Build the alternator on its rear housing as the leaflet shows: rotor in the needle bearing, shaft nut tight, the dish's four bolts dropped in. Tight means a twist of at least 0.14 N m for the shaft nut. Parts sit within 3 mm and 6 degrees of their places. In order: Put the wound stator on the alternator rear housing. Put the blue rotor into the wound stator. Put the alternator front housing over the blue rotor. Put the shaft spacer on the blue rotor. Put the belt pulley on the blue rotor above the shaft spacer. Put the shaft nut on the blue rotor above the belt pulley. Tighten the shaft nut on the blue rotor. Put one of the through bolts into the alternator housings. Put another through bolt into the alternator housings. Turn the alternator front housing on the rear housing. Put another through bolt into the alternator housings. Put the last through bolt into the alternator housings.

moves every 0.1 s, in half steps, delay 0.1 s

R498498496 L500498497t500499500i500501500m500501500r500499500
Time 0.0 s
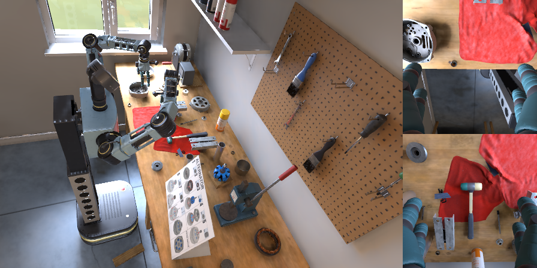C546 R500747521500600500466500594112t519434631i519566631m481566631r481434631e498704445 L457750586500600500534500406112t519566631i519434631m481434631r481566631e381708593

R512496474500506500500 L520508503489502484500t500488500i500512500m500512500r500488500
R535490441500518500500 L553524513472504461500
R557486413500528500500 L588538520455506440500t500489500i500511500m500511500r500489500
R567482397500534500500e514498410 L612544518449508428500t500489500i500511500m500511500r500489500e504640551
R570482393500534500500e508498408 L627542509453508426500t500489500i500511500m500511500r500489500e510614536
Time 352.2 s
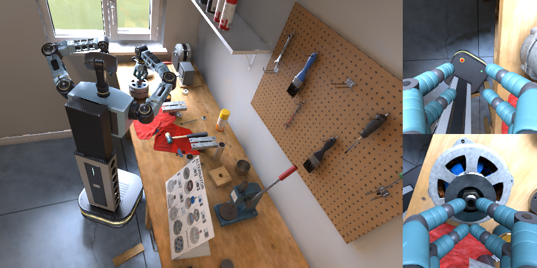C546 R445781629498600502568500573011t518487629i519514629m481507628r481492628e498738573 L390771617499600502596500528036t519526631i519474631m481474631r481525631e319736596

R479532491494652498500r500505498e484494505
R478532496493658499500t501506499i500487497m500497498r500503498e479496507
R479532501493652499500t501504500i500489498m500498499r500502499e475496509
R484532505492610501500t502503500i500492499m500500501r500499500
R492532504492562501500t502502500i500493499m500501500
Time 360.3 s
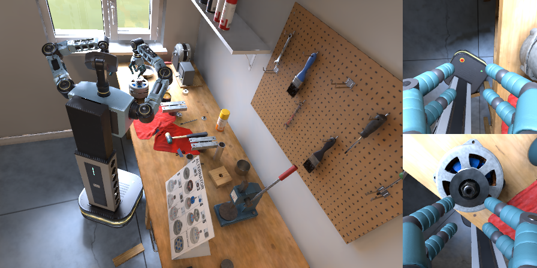C546 R440771628500600500590500456034t519475631i519525631m481524631r481475631e491730573 L390771617499600502596500528036t519526631i519474631m481474631r481525631e319736596

R502468497e497466500 L502468497e502470501
R500454497e497456500 L501454496e502458501
R500442497e496448502 L501442496e502448501
R500432497e494442501 L501434496e503442502
R502432497e496442502 L501432498e504440501
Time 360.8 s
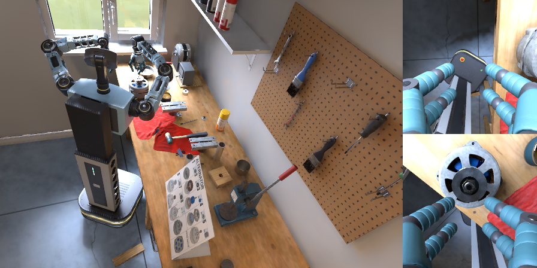C546 R440764628500600500590500456034t519475631i519525631m481524631r481475631e491723573 L390765617499600502596500528036t519526631i519474631m481474631r481525631e319729596

R502440497e497444500 L501440498e502442501
R502446497e499448502 L501444498e502444501
R502446497e499446502 L502446497e502446501
R501444496e499446502 L501444496e502446501
R501442496e497446500 L501442496e502446501
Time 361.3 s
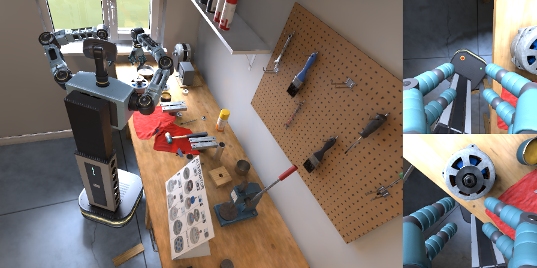C546 R440752628500600500590500456034t519475631i519525631m481524631r481475631e491712573 L390752618499600502596500528036t519526631i519474631m481474631r481525631e320717596

R501446496e499448502 L501446496e502448501
R502446497e499448502 L501446498e502446501
R501448498e499448502 L501446498e502446501
R501444498e499446502 L501444498e502446501
R501442498e496444502 L502442497e502444501
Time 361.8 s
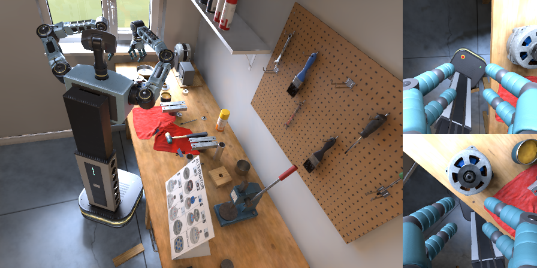C546 R440740628500600500590500456034t519475631i519525631m481524631r481475631e491700573 L390741617499600502596500528036t519526631i519474631m481474631r481525631e320706596

R501444496e499446502 L501444496e502444501
R501444496e499446502 L501442496e502444501
R501446496e499448502 L501446496e502446501
R502454497e500450503 L502454497e500450503
R502468497e502462501 L502468497e499462502
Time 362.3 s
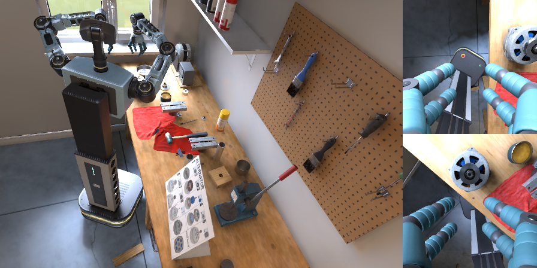C546 R440729628500600500590500456034t519475631i519525631m481524631r481475631e491689573 L390729617499600502596500528036t519526631i519474631m481474631r481525631e319695596

R502482497
hold
hold
hold
hold
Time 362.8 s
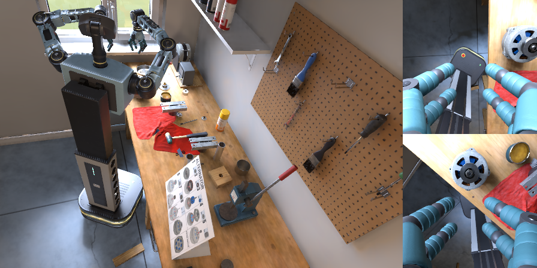C546 R440725629500600500590500456034t519475631i519525631m481524631r481475631e491684573 L390726617499600502596500528036t519526631i519474631m481474631r481525631e319690596

B501502497
B503506490
B505512479
B508519468
L496500502 B511525458
B513530449
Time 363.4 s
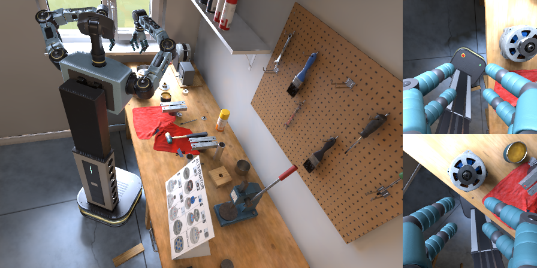C546 R443725629500600500587500451034t519475631i519525631m481524631r481475631e490684571 L392725621499600502597501523036t519526631i519474631m481474631r481525631e320690604

B515534441
B518538434
B520541428
B521543424
B522545421
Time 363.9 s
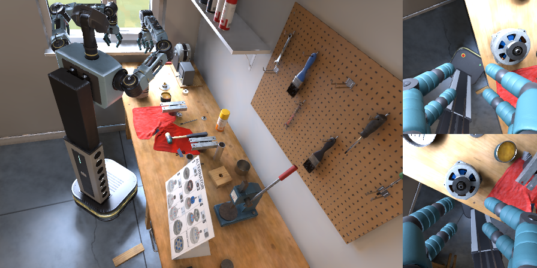C546 R453725633500600500574500433034t519475631i519525631m481524631r481475631e487684565 L402725636500600502600500500036t519526631i519474631m481474631r481525631e328690635

B523546419
B523546419
B522545421
B521543424
B520541428
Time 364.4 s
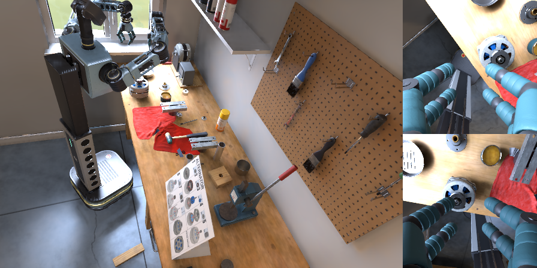C546 R468725634500600500551500414034t519475631i519525631m481524631r481475631e480684559 L420726652500600502596500471036t519526631i519474631m481474631r481525631e350690672

B518538434
B515534442
B513529450
B511524458
B508518468
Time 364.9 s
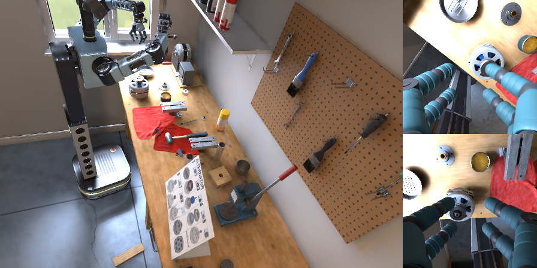C546 R480725631500600500530500404034t519475631i519525631m481524631r481475631e474684555 L437726661501600502586500450036t519526631i519474631m481474631r481525631e373690696

B505512479
B502506490
hold
hold
hold
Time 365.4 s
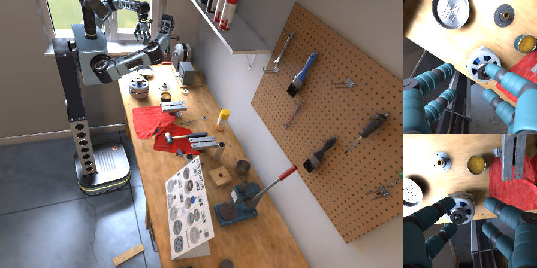C546 R483725630500600500523500403034t519475631i519525631m481524631r481475631e472684554 L443726662501600502583501444036t519526631i519474631m481474631r481525631e381690702

hold
hold
Li500499500m500499500r500501500
Lt500508502i500492502m500492502r500509502
Lt500522503i500478503m500478503r500522503
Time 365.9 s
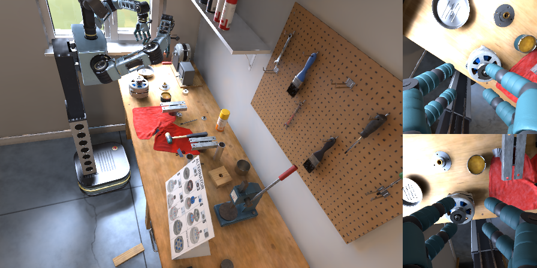C546 R483725630500600500523500403034t519475631i519525631m481524631r481475631e472684555 L443726662501600502583500444036t519526631i519474631m481474631r481525631e381690702

Lt500533501i500467501m500469502r500534501
Lt500532498i500467498m500466498r500533498
Lm500476497r500523497
hold
hold
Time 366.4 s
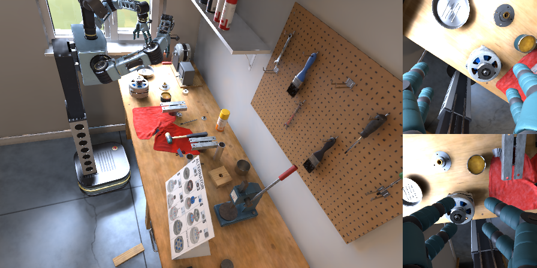C546 R483725629500600500523500403034t519475631i519525631m481524631r481475631e472684555 L443725662501600502583500444108t519563632i519439632m481439632r481561632e381690702

hold
L501534518500510500500t500491500i500508500m500508500r500492500
L504570541500520500500t500488500i500512500m500512500r500489500
L505600559500528500500t500488500i500512500r500489500
L506608568500532500500t500489500i500511500m500510500r500490500
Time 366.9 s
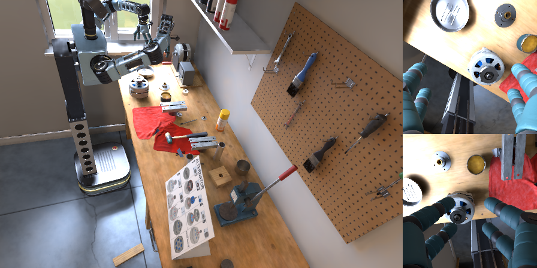C546 R483725629500600500523500403034t519475631i519525631m481524631r481475631e472684555 L443732665501600502579500438097t519556631i519443631m481442632r481557632e380692703

L505612569500532500500t500488498i500511499m500511499r500490499
L506612568500534500500t500488493i500511495m500511498r500490498
L505612565500532500500t500487487i500511490m500511493r500490493
L505612565500532500500t500484483i500517482m500514485r500487486e479534507
L506612568500532500500t500487486i500515484m500516483r500484483
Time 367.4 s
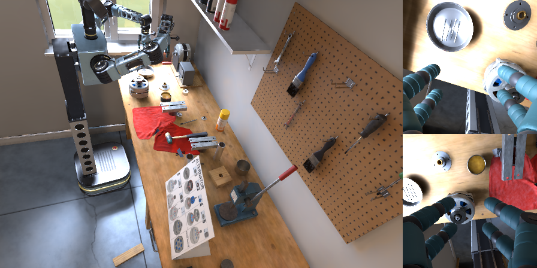C546 R483725630500600500523500403034t519475631i519525631m481524631r481475631e472684555 L445755680500600500563500422062t519538622i519459626m481458628r481543628e374703707

L506612568501534498500t500490490i500512487m500513485r500486485
L507610569501534498500t500492495i500509492m500509490r500490489
L506610568501532498500t500495497i500508495m500508493r500491493
L506610568501532498500i500503498m500508497r500492497
L505606565501530498500t500497499i500503499m500503498r500497498
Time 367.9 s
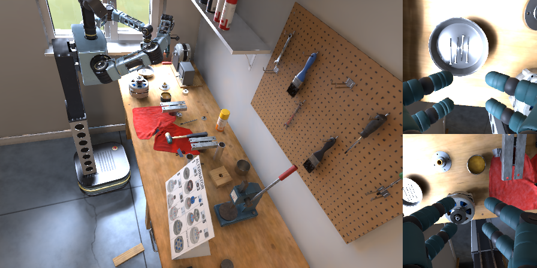C546 R483725630500600500523500403034t519475631i519525631m481524631r481475631e472684555 L447778694500600499543500410030t519522609i519476610m481475610r481525610e372710707

L503576545501522498500t500498500i500503500m500504499r500496499
L502540524t500498499i500504498m500503498r500497498
Lt500500501i500501500m500501500r500499500
Li500501500m500501500r500499500
Lt500500501
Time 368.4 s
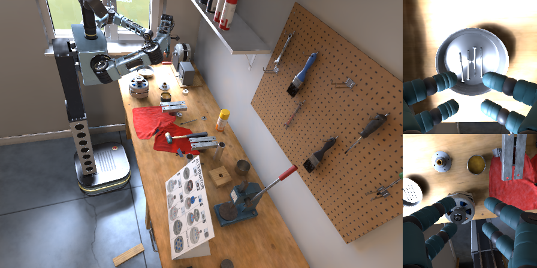C546 R483725630500600500523500403034t519475631i519525631m481524631r481475631e472684554 L447790702500600500532500405025t519520609i519480608m481480608r481520609e373714707

hold
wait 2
L501498496
L501498496
hold
hold
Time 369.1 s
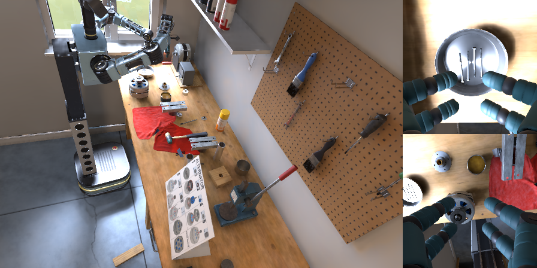C546 R483725630500600500523500403034t519475631i519525631m481524631r481475631e472684555 L448790701500600500532500405024t519520610i519480609m481480609r481520609e374714707

L498524493t500494499i500505500m500505500r500495500
L497550490502498501500
L497572488502496501500i500505500r500495500
L498580486t500495500i500505500m500505500r500495500
L498578486500496500500t500495500i500505500m500505500r500495500e525524491
L497574490i500505500r500495500e525522491
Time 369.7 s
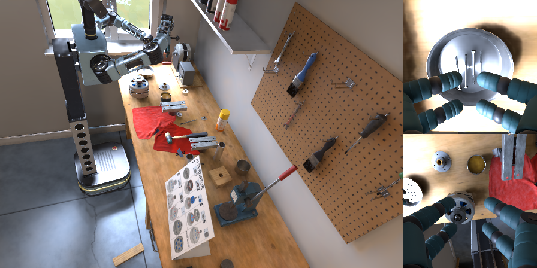C546 R483725630500600500523500403034t519475631i519525631m481524631r481475631e472684555 L447800700499600500534500406013t519514609i519485609m481485609r481515609e376718706

L496570492501498498500t500499499i500503499m500502499r500497499
L496562495501498498500t500496497i500507496m500506496r500493496
L498544496t500499499i500502499m500502499r500498499
Lt500497499i500504498m500504498r500496498
Lt500501502i500498502m500499502r500502502
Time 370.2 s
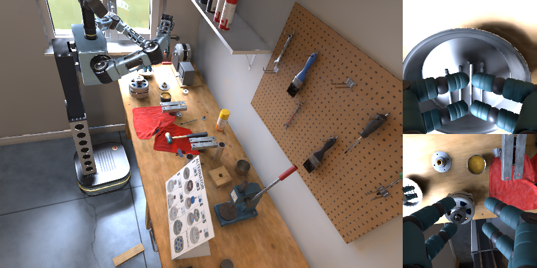C546 R483725630500600500523500403034t519475631i519525631m481524631r481475631e472684555 L447814699499600500535500406000t519509607i519492607m481491607r481508607e380722704

hold
Lr500503502
hold
L498504496m500499501
L498516496
L499524494
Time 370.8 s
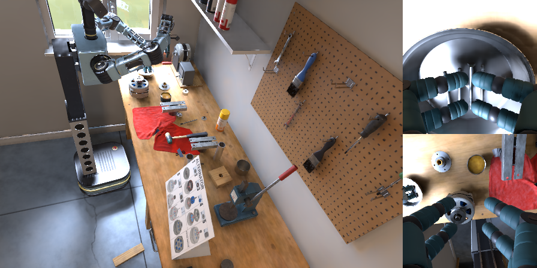C546 R483725630500600500523500403034t519475631i519525631m481524631r481475631e472684555 L447816699500600500535500406003t519509609i519491609m481491608r481510609e381723704

L498526496
L498520496
hold
hold
Lt500501500
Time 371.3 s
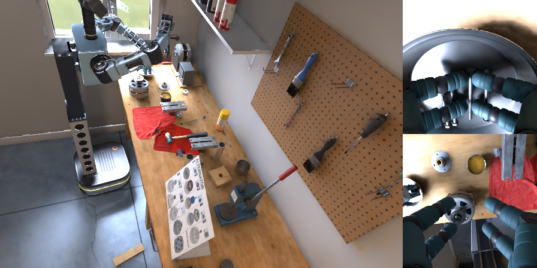C546 R483725630500600500523500403034t519475631i519525631m481524631r481475631e472684555 L447820699500600500535500406003t519510609i519491609m481490609r481510609e382725703

hold
L500502497
Lt500505501i500495501m500494501r500505501
L500500497t500506501
L501498496t500507501m500493501r500506501
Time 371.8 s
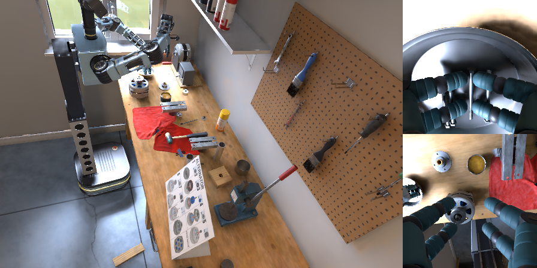C546 R483725630500600500523500403034t519475631i519525631m481524631r481475631e472684555 L447820699500600500535500406006t519512609i519489609m481489609r481511609e382725703

Li500496500r500505500
Lm500496500r500504500
L502498497i500499500
L504498498t500501500i500501500m500499500r500501500
L508498499t500497499i500505498m500505498r500495498
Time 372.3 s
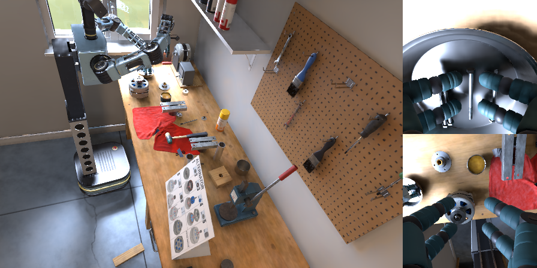C546 R483725630500600500523500403034t519475631i519525631m481524631r481475631e472684555 L448820699500600500535500406016t519517609i519485609m481483609r481517609e382725703

L510500500t500494497i500508495m500510495r500491495
L507502501t500492495i500511493m500512493r500488493
L503504500t500500501i500497502m500499502r500501502
Li500494504m500495504
Lt500504504
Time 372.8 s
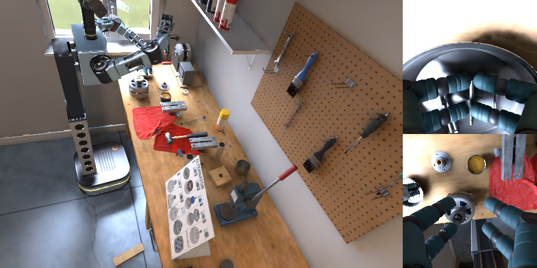C546 R483725629500600500523500403034t519475631i519525631m481524631r481475631e472684555 L449820699500600500535500406005t519512607i519491606m481490606r481510606e383725703

Lt500503503i500496502r500503502
Lr500502501
Lm500498501r500502501
Lr500501500
Lt500499501i500502500m500501501r500498500
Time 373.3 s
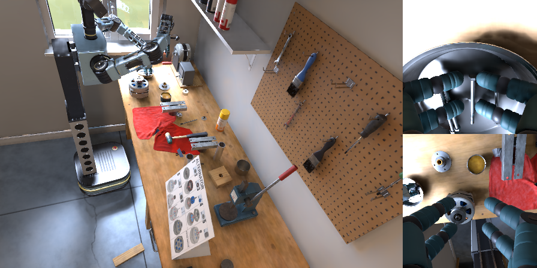C546 R483725630500600500523500403034t519475631i519525631m481524631r481475631e472684555 L449820699500600500535500406012t519514609i519486609m481486609r481514609e383725703

Lt500495500i500505500m500505500r500495500
hold
L500504497t500495500i500505500m500505500r500495500
Lt500495500i500505500m500505500r500495500
Lt500499500i500499500m500505500r500495500
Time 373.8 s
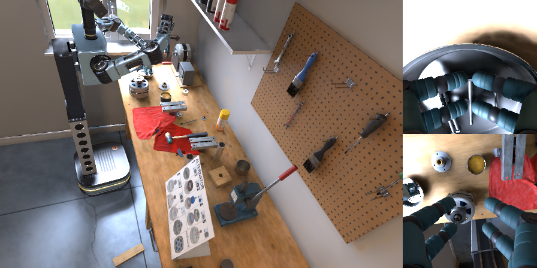C546 R483725629500600500523500403034t519475631i519525631m481524631r481475631e472684555 L449820699500600500535500406003t519510610i519490609m481491609r481509609e383725703

Lm500505500r500495500
Lt500497497i500505496m500503497r500497497
Lm500502497
hold
Lt500498499i500503499m500501499r500499499
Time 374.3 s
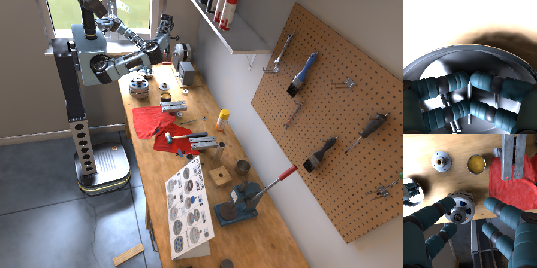C546 R483725629500600500523500403034t519475631i519525631m481524631r481475631e472684555 L449820699500600500535500406000t519508608i519492608m481494608r481506608e383725703

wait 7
L497502498
L497500498
hold
L497494498
L497488498
L498482496i500503498
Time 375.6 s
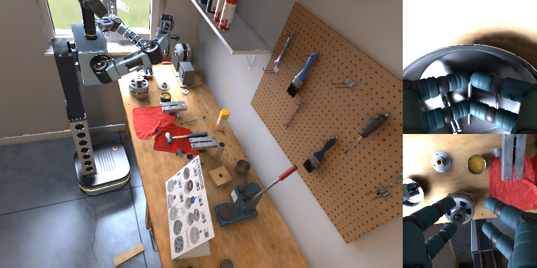C546 R483725630500600500523500403034t519475631i519525631m481524631r481475631e472684555 L449820699500600500535500406000t519508608i519492608m481494607r481506608e383725703

L500476497t500498499
L500468497i500504497m500502499r500498498
L500458497t500497498i500505497m500503499r500497498
L498462496t500496498i500506496m500503498r500496498
Lm500504498
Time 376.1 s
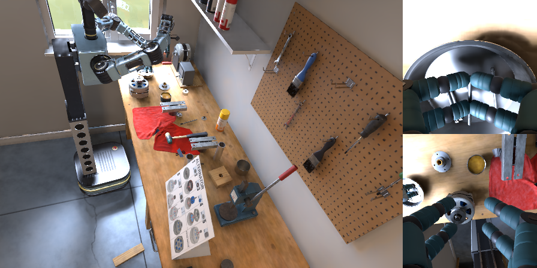C546 R483725630500600500523500403034t519475631i519525631m481524631r481475631e472684555 L449815699500600500535500406000t519508608i519493608m481494608r481506608e382723704

Lt500495497i500507495m500505497r500495497
L500496497m500505496r500494496
Lt500495496i500508494m500506495r500494495
hold
L498488496500498500500t500494495i500509493m500507494r500493494
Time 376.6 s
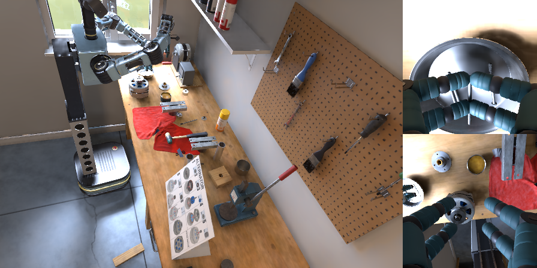C546 R483725630500600500523500403034t519475631i519525631m481524631r481475631e472684555 L449812699500600500535500406000t519507609i519492608m481494608r481506608e381722704

L498462496499494502500
L499438492496488502500i500510492m500508493r500491493
L500434487492476507500
L501444483488466509500t500493495i500511491m500509492r500490492
L502458481486460512500i500512491m500510492
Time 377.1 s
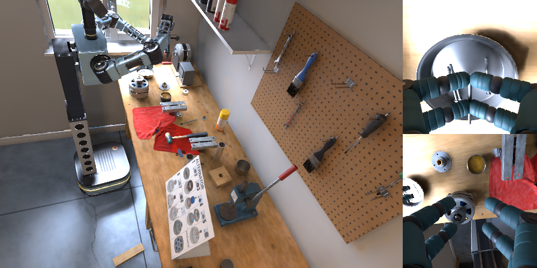C546 R483725630500600500523500403034t519475631i519525631m481524631r481475631e472684555 L449804699499600498541499409000t519507608i519493608m481494608r481506608e379719705

L503468480486456512500t500492494i500512490m500510491r500489491
L503474480487456513500t500493495m500510492r500490492
L502476478487456513500t500492494m500510491r500489491
L500478477486456515500t500491493i500514488m500512489r500488489
L500478477486456515500t500493495i500512491m500510492r500490492e514494495
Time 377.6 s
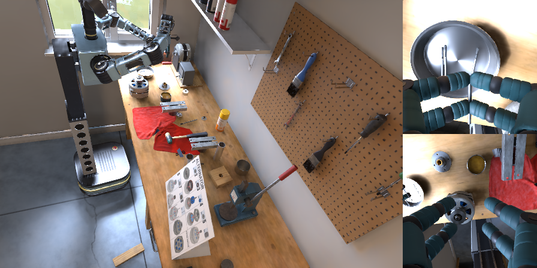C546 R483725630500600500523500403034t519475631i519525631m481524631r481475631e472684555 L450798695492599488566496425000t519507608i519493608m481494608r481506608e381718705

L500480477488456516500t500492494i500513489m500511490r500489490
L500480480489456517500t500493495i500512491m500510492r500490492
L500482480489456517500t500492494i500513489m500511490r500489490
L500482480489456517500t500491492i500514487m500513488r500487488
L502482478489456517500t500490491i500516485m500514487r500486486
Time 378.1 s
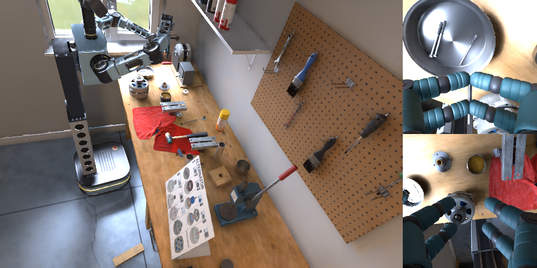C546 R483725630500600500523500403034t519475631i519525631m481524631r481475631e472684554 L450794691488596476587499450000t519507608i519493608m481494608r481506608e383717704

L502484478490458520500t500491493i500515487m500513489r500487488
L502484478490458520500t500490492i500516485m500514487r500486487
L500484477490458523500
L500484480490458523500t500491493i500515487m500513488r500487488
L499486479490458523500t500490492i500516485m500514487r500486487
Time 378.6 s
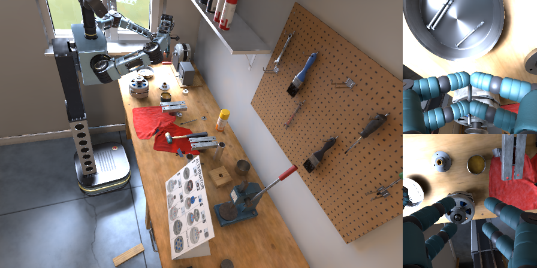C546 R483725630500600500523500403034t519475631i519525631m481524631r481475631e472684554 L450790686484592464597509479000t519507608i519493608m481494608r481506608e385718703

L500486480490458523500
L500486477492460524500
L500486477492460524500
L500486477490460525500
L502488478492460527500
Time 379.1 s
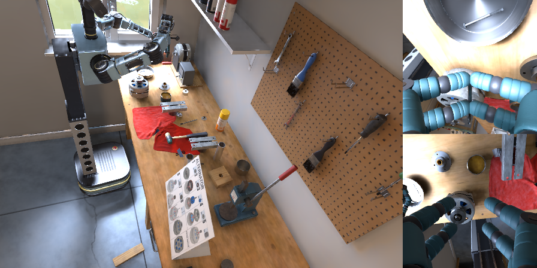C546 R483725630500600500523500403034t519475631i519525631m481524631r481475631e472684554 L450788682481586453597525507000t519507608i519493608m481494608r481506608e387718703

L500488480492462527500
L502488478492462527500
L500488480491462528500
L500488477492462529500
L500490477491464531500
